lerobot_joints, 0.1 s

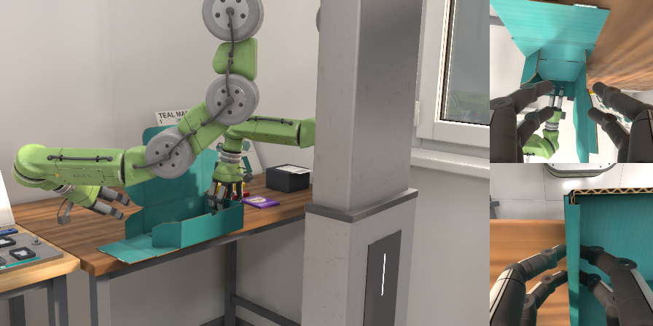R joints -13 -42 70 63 34 -100 -45, 405 -108 838, 11 7 -99, 1 100 8, 4, tips 19 -11 146, 18 9 146, -18 9 146, -18 -11 145. L joints 36 0 36 54 121 -159 -130, 439 245 913, 5 -83 -55, 100 7 -2, 47, tips 18 33 146, 18 -30 146, -18 -30 146, -18 30 146. Torso joints 792. Base. Camera -719 1044 1324, 66 -72 -21, -74 -67 2
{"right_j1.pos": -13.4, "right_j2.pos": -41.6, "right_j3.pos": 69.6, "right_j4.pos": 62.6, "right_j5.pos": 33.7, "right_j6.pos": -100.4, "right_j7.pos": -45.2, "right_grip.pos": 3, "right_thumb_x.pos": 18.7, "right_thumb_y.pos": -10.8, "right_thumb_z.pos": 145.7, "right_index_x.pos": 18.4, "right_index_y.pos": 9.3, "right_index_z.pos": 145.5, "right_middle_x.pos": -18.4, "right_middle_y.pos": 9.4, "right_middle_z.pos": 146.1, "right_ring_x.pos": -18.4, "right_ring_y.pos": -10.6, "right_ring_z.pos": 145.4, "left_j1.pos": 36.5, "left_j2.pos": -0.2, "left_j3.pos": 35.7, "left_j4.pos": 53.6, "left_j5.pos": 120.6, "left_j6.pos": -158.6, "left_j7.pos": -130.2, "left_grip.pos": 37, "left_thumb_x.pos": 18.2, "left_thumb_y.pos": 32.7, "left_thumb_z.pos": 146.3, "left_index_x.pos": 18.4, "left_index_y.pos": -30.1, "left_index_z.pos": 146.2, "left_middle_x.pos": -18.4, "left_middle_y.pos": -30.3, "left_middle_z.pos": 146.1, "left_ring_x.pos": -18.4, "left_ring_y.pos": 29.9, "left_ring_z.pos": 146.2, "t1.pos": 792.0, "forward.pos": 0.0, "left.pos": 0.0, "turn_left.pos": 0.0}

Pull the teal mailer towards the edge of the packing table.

{"right_j1.pos": -14.1, "right_j2.pos": -43.2, "right_j3.pos": 69.9, "right_j4.pos": 63.5, "right_j5.pos": 33.2, "right_j6.pos": -99.9, "right_j7.pos": -43.1, "right_grip.pos": 0, "right_thumb_x.pos": 18.7, "right_thumb_y.pos": 0.9, "right_thumb_z.pos": 140.5, "right_index_x.pos": 18.4, "right_index_y.pos": -6.5, "right_index_z.pos": 137.9, "right_middle_x.pos": -18.4, "right_middle_y.pos": -8.7, "right_middle_z.pos": 137.5, "right_ring_x.pos": -18.4, "right_ring_y.pos": 6.2, "right_ring_z.pos": 137.5, "left_j1.pos": 36.0, "left_j2.pos": 3.0, "left_j3.pos": 33.7, "left_j4.pos": 51.3, "left_j5.pos": 120.4, "left_j6.pos": -158.6, "left_j7.pos": -131.6, "left_grip.pos": 41, "left_thumb_x.pos": 18.2, "left_thumb_y.pos": 33.9, "left_thumb_z.pos": 147.1, "left_index_x.pos": 18.4, "left_index_y.pos": -33.8, "left_index_z.pos": 146.8, "left_middle_x.pos": -18.4, "left_middle_y.pos": -34.0, "left_middle_z.pos": 146.7, "left_ring_x.pos": -18.4, "left_ring_y.pos": 33.7, "left_ring_z.pos": 146.7, "t1.pos": 792.0, "forward.pos": -0.1, "left.pos": 0.0, "turn_left.pos": 0.0}
